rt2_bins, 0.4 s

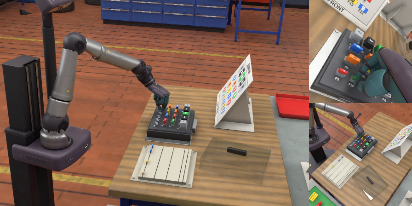R 402 403 70, 3 0 -100, 99 13 3, 0, tips 15 38 123, 16 56 126, 7 45 63, -10 43 56, -22 42 51. Base. Camera 1056 -1339 935, -34 85 -41, 92 38 3

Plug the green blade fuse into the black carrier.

0 138 84 143 128 128 130 237 128 123 128 127 133 128 127 128 132 128 127 131 128 126 132 128 128 128
